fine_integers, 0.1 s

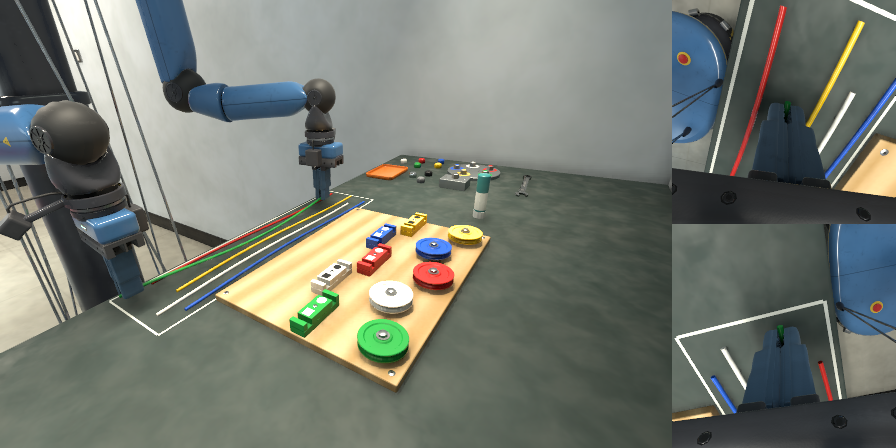R 403 -97 32, 0 2 -100, -100 1 0, 4. L 384 367 32, 0 -3 -100, 98 22 0, 4. Camera 919 -237 319, -58 70 -42, 78 62 -4
40276,-9733,3198,-22001,22235,299,384,38374,36738,3191,19472,24409,-281,385

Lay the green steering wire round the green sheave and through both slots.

41120,-9911,5070,-20092,23779,659,38,39113,36064,5063,17533,25676,-596,0
